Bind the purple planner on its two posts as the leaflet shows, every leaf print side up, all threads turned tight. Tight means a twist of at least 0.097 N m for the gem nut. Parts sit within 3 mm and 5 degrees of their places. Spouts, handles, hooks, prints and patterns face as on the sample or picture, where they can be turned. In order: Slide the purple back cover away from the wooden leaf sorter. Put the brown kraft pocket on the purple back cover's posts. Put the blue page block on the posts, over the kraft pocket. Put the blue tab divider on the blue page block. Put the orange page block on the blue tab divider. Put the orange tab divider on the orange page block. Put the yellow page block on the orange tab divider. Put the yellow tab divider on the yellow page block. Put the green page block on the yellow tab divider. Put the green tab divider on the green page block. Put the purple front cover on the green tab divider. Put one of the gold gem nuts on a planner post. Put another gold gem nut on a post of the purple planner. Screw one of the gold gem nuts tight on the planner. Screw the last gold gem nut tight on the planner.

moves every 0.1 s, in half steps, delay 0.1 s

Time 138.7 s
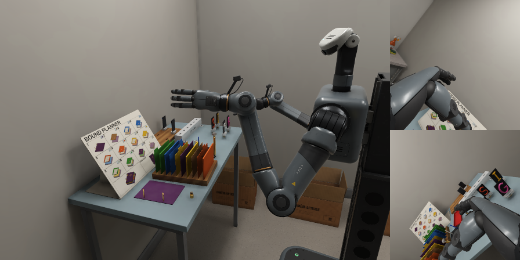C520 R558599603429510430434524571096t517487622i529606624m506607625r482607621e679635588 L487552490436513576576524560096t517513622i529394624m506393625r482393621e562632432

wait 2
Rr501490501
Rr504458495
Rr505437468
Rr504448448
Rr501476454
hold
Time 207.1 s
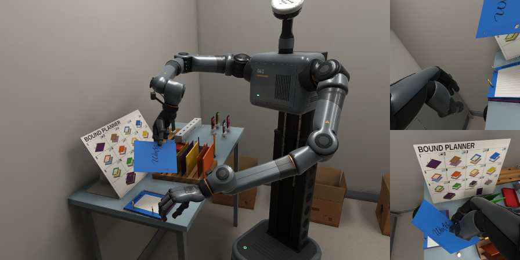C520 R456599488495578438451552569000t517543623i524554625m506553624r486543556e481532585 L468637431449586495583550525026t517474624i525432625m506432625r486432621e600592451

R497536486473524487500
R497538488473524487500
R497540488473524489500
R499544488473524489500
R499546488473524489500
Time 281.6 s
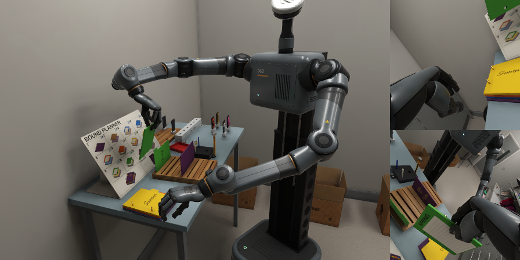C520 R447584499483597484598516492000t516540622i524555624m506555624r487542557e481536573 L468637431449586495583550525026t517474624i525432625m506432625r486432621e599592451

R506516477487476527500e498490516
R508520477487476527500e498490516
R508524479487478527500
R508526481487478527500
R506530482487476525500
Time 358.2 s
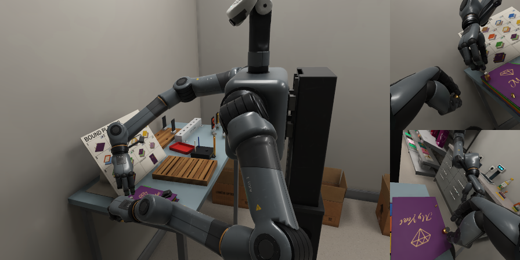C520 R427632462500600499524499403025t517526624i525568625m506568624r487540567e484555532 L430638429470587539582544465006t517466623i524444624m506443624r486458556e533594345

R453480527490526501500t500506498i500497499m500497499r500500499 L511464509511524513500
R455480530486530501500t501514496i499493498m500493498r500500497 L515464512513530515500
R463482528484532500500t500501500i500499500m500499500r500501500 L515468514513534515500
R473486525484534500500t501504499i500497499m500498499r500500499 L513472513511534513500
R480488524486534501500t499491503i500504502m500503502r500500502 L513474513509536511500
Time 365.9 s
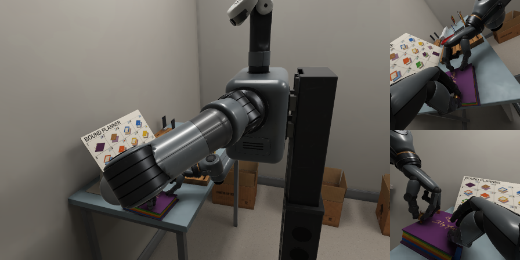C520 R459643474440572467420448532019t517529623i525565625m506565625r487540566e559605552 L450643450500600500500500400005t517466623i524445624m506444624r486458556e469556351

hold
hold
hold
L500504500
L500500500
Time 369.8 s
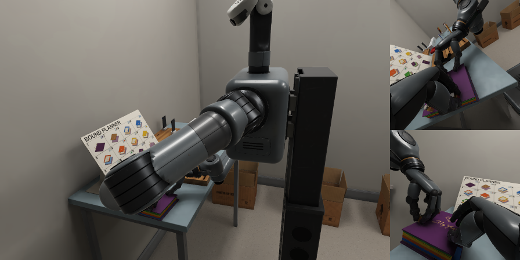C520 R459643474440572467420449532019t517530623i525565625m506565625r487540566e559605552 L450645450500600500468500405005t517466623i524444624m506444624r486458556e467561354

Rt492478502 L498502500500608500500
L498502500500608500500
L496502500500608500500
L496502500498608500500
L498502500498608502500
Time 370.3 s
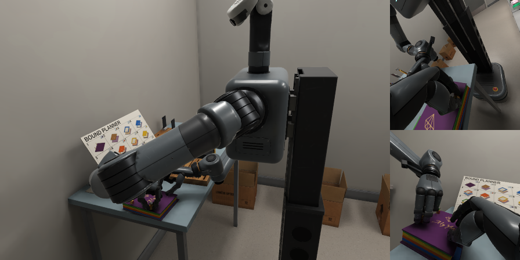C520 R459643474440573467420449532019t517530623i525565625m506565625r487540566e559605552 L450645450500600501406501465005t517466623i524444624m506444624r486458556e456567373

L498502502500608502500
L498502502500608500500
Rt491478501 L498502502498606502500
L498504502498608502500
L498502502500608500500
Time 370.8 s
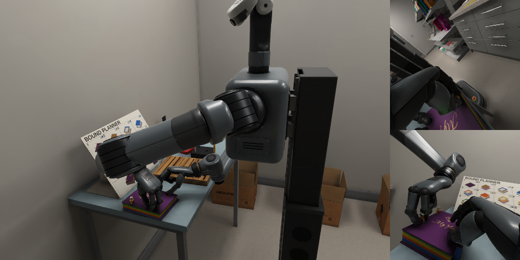C520 R459643474440573467420449532018t517530623i525565625m506565625r487540566e559605552 L449645450500600501426499567005t517466623i524444624m506444624r486458556e449564392

L498502502500606500500
Rt491477500 L500502504500606500500e489456529
L500502504500606500500
L500504504500606500500
L500502504502606500500
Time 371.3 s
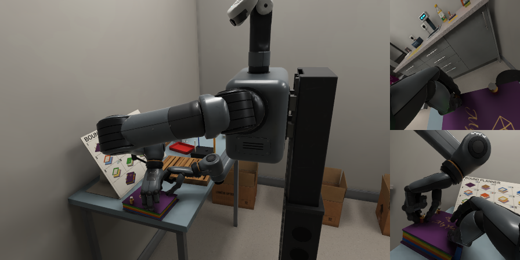C520 R459643474440573467420449532019t517530623i525565625m506565625r487540566e559605552 L449645450500600500517500598005t517466623i524444624m506444624r486458556e446554402

L500502504502606500500
Rt492477501 L499504506502606500500t499484495m500506497
L500504504500606500500
L500504504500602500500
L500502504502584500500
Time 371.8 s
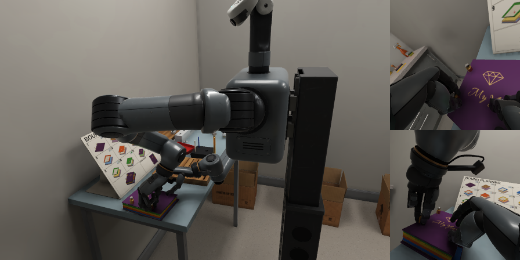C520 R459643474440572467420448532019t516529622i525565625m506565625r487540566e559605552 L449645451500600500592500539005t517466623i524444624m506444624r486458556e445541398

Rt493478502 L500502504502560500500
L500502504500532498500
hold
L500502504500500500500
hold
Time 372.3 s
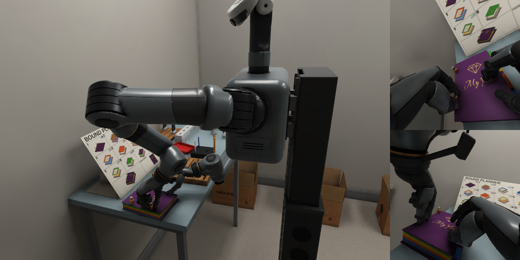C520 R459643474440573467420449532019t516530623i525565625m506565625r487540566e559605552 L449645451500600500600500492005t516466623i524444624m506444624r486458556e447534393

Rt493478501
Lt501489496i500507497m500506497
Lt500496499i500502499m500502499
L498502504t500501500i500499500m500499500
Lt500501500i500499500m500499500
Lt500502500i500498500m500498500
Lt500502500i500498500m500498500
Lt501506500i501493500m500494500r500501502
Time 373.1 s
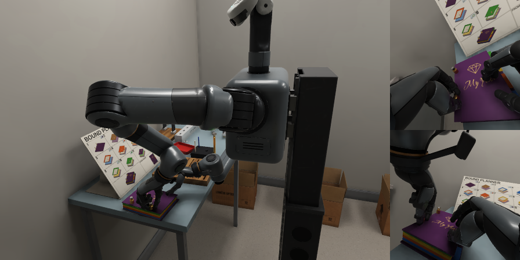C520 R459643474440573467420449532019t517530623i525565625m506565625r487540566e559605552 L449645451499600500600501492010t515468623i524442624m506440625r486458556e447534393

Lt501508500i501492500m500491500r500501505
L498502500t501509500m500491500r500500506
Lt501507500i500496500m500495500r500501505
Lt501503500r500501505
Lt500499500r500501504
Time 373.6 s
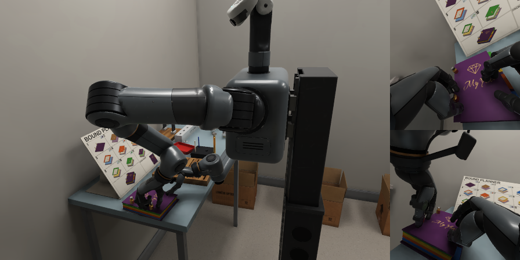C520 R459643474440573467420449532019t517530623i525565625m506565625r487540566e559605552 L449645451500600500600500492028t517477623i525434624m506431624r487459563e447534393

L498500500t500496500
L498496500t500490498i500503499m500503499r500500499
L498494500500496500500t501484497i499507499m500507498r500500497
L498496502500478498500t501484496i499508498m500508497
L498500502500454498500t500504502i500497501m500499501r500500502
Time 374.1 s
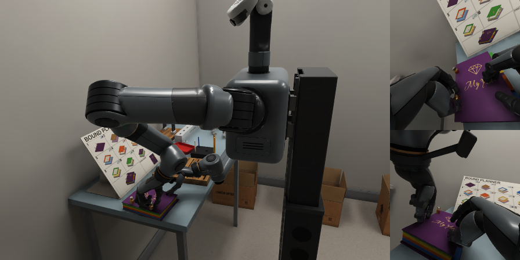C520 R459643474440573467420449532019t517530623i525565625m506565625r487540566e559605552 L449644451500600500600500496013t517466621i525438623m506436623r487459564e447533393

L494502501500426500500t499510502
L494502501498406500500t500511503r500500503
L496502500498396498500t500505501m500498501
L498502500498392500500t500501500
L498502498498394500500t500498499
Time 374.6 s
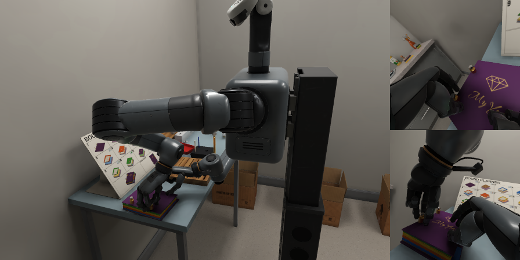C520 R459643474440573467420449532019t517530623i525565625m506565625r487540566e559605552 L449644451500600500573500568026t517475624i525433625m506433625r487460566e445545399

L498500498500394500500
L496500498500394500500t500499500
L498502498500394498500
L498502498500396498500
L498502498500396500500
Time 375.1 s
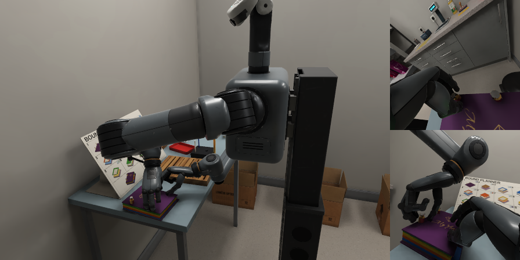C520 R459643474440573467420449532019t517530623i525565625m506565625r487540566e559605552 L449644451500600500482500598024t517474624i525433625m506433625r487460567e446558400

L498502498500394500500
L498502498500396500500e510518457
L498502498500396500500
L498500500500396500500
L500502498500394500500
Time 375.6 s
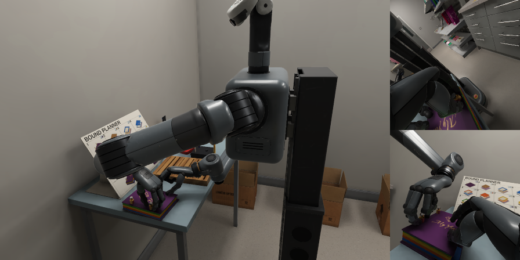C520 R459643474440573467420449532019t517530623i525565625m506565625r487540566e559605552 L449644450500600500408500539024t517473624i525433625m506433625r487460567e449564389

L500502498502394500500
Rt492479502 L500502498502394500500
L500500500500394500500
L500500500500396500500
Rt492478501 L500502500502394500500t500497500i500502500m500503500
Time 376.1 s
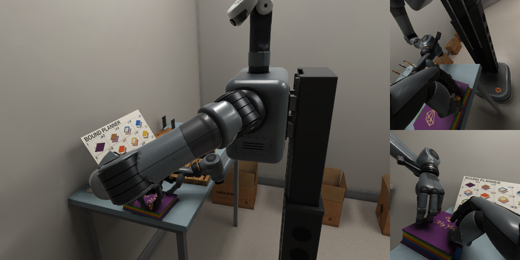C520 R459643474440573467420449532018t517530624i525565625m506565625r487540566e559605552 L449644450500600499417500444024t517473624i525433625m506433625r487460567e458566368

L500502502502394502500t500495500i500505500m500505500
L502500502502398502500m500505500
L502498504502418502500t500496500i500505500m500505500
L502500504502440500500t500496500i500505500m500505500
Rt492477500 L500500504502468500500t500496500i500505500m500505500
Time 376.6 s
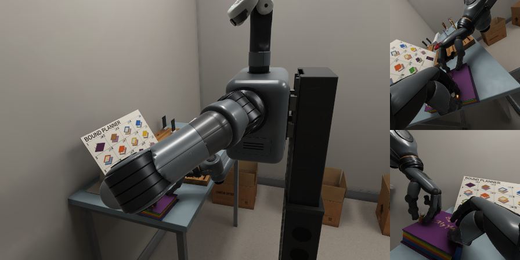C520 R459643474440573467420449532018t517530624i525565625m506565625r487540566e559605552 L450644450500600500491500400013t517468624i525439625m506439625r487460567e468559352

Lt500496500m500506500
Lt500496499i500502499m500502499
Lt501489496i500504498m500504497r500500498
L500502500500504500500t502482494i499508497m500507496r500500497
L498500500500522500500t502482493m500508496
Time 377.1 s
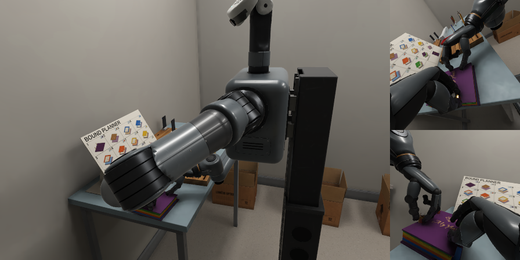C520 R459643474440573467420449532019t517529623i525565625m506565625r487540566e559605552 L450644450500600501500501400008t517466623i525442624m506442625r487459566e469557351

L498500500500546500500t502482494i499509497r500500497
L498500502500574500500m500509496r500500497
L498500502500594500500
L500500500500606500500t501484494r500500497
L500500500500606500500
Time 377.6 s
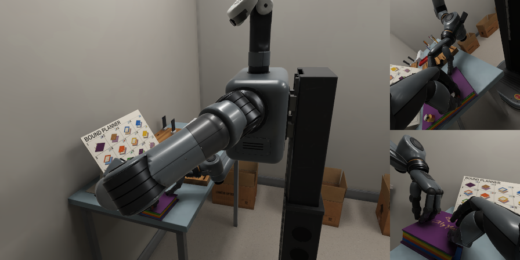C520 R459643474440573467420449532019t517529623i525565625m506565625r487540566e559605552 L450644450500600501443500418006t517465623i525442624m506442624r487459561e465563357

L500500500498608500500
Rt493478502 L500500500498608500500t502483494r500499498
L500500500498608500500
Rt493479502 L500502500498608502500
L500502500500608502500m500508496r500499498
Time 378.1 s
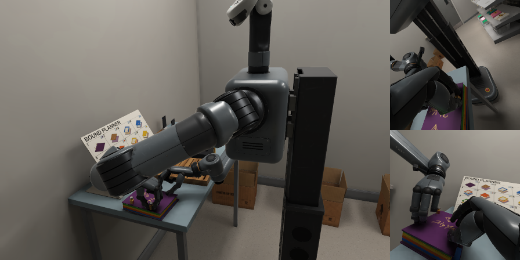C520 R459643474440573467420449532019t517529623i525565625m506565625r487540566e559605552 L449644450500600501400500504006t517466623i524443624m506443624r487459558e454567377

L500500500500608500500e475480572
L500500500498606502500
L500502500498608502500
Rt492479501 L498502500500608502500
L498500500500608502500
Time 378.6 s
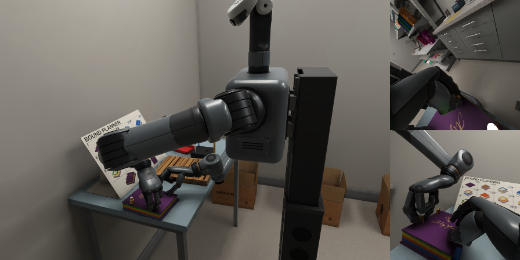C520 R459643474440573467420449532019t517530624i525565625m506565625r487540566e559605552 L449644450501600501449500586006t517466623i524443624m506443624r486458556e448562395

L498500500500608502500
L496502500500608502500
Rt492478500 L496500500500606502500
L496500500500608502500
L496500500500606502500
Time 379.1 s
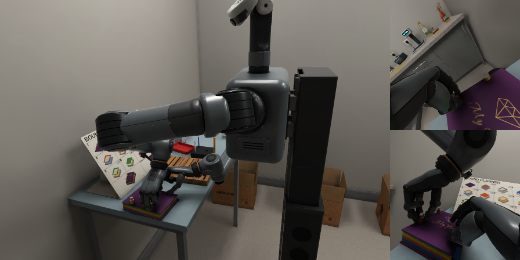C520 R459643474440573466420449532019t517530623i525565625m506565625r487540566e559605552 L449644451500600500545499589006t517466623i524443624m506443624r486458556e446553401

L496500500502606502500t501486496i500505498m500505498
L496500500502606502500t500495499i500502500m500502500e502438476
L496500502500602500500t500501500i500499500m500499500
Rt492479502 L496500502500584500500i500498500m500498500
L498500500502560500500t500501500i500498500
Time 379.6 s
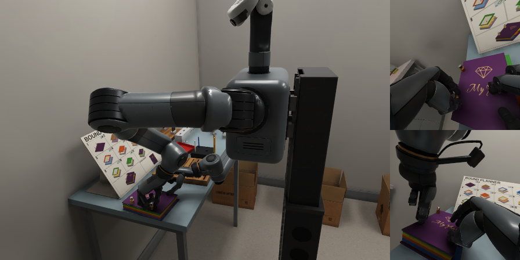C520 R459643474440573467420449532019t517529622i525565625m506565625r487540566e559605552 L449644450500600500599500513010t517468624i524442624m506442625r486458556e446538396

L498500500502532500500t500501499i500497500m500497500
Lt500504499i501494500m500493500r500501502
L498502502t500505499i501494500m500493500r500501505
Rt492479501 Li500495500r500501505
Lt500501500r500501506
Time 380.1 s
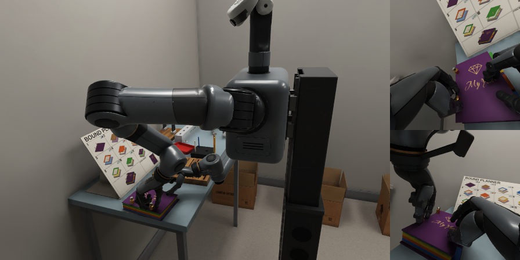C520 R459643474440573467420449532019t517529623i525565625m506565625r487540566e559605552 L449644451500600501600500492021t517473623i525436624m506435624r487459559e447533392

Rt492480501 Lm500499500r500501505
L498502500500488500500r500501505
L498502500498468500500
L496502500498440498500
L496502502500414498500
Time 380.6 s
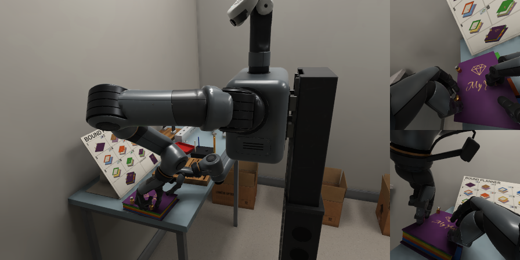C520 R459643474440573467420449532019t517530623i525565625m506565625r487540566e559605552 L449644450500600500600500509023t517473623i525434624m506434624r487460566e446535393

L496502502500398500500
L498500502498394500500
L498502500498394498500
L498502500500396498500
L496502498500394500500
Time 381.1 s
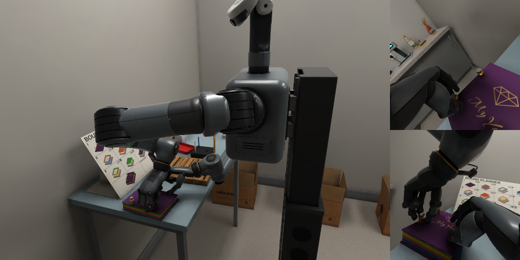C520 R459643474440573466420449532019t517530623i525565625m506565625r487540566e559605552 L449644450500600501550500587023t517473623i525434624m506434624r487460567e445549400

L496502498498394500500
L498502498498396498500
L498502500500396498500
L498502498500394500500
Rt492479502 L498502498500394500500
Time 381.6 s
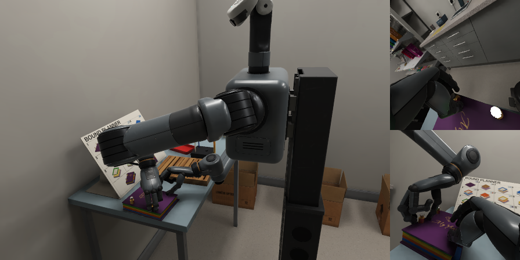C520 R459643474440573466420449532019t517530623i525565625m506565625r487540566e559605552 L449644450500600500454500589023t517473623i525434624m506434624r487460567e447561398

L498500498500394500500
L498500498500394500500
Rt492479501 L498502498500396500500
L500502500500396500500
L500502500500394500500e532498419
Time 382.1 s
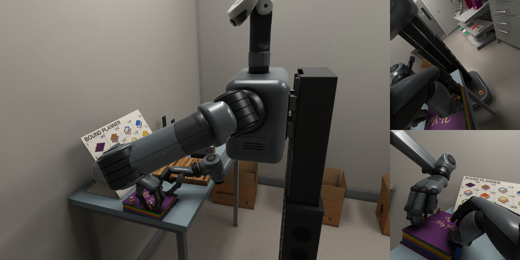C520 R459643474440573466420449532018t517530624i525565625m506565625r487540566e559605552 L449644450500600500401500510023t517473623i525434624m506434624r487460567e452567383

L500502500502394500500
L500500500502394500500
L500500500500394500500
Rt492478501 L500502502500396502500t499496500i500504500m500505500
L502502504502396502500
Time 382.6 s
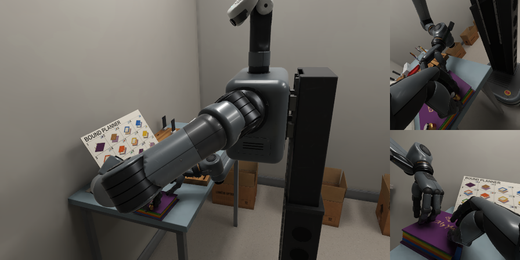C520 R459643474440573467420449532018t517530623i525565625m506565625r487540566e559605552 L449644450501600499438500421023t517473623i525434624m506434624r487460567e462566361

L502500502502406502500i500504500m500505500
L502500502502428502500t500497500i500504500m500505500
L500500504502454500500t500497500i500499500m500505500
L500500502502480500500m500505500
Lt500497501m500505500
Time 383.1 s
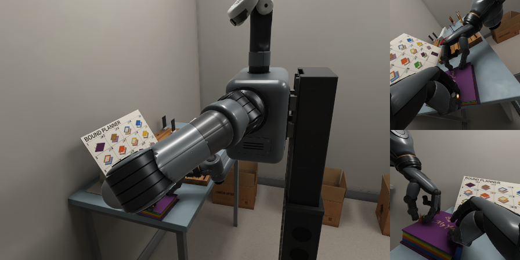C520 R459643474440573467420449532018t517530623i525565625m506565625r487540566e559605552 L450644450500600500498500400012t517468623i525438625m506441625r487460567e469558351

Rt493478500 Lt500499500i500501500m500501499
Lt501495498i500504499m500503498r500499498
L498502502498512500500t501493497i500505499r500500497
L498502502500534500500t501492498i500505499m500505498
L500500502500560498500t501492498m500505498r500500497
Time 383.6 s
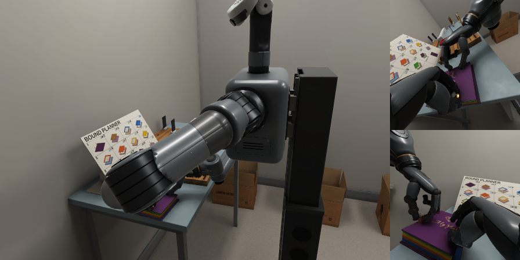C520 R459643474440573467420449532019t517529622i525565625m506565625r487540566e559605552 L450644450499600500494500400008t517466623i525439624m506443624r487460564e469558351

L498500502500586500500t501490497i500505499m500505498r500500497
Rt493479502 L498500504500602500500t501488496i500506498m500506497r500500497
L500500504500606500500t501487496i499507498m500507497r500500497
L500500504500606500500t501485495i499508497
L502500504500606500500r500499497
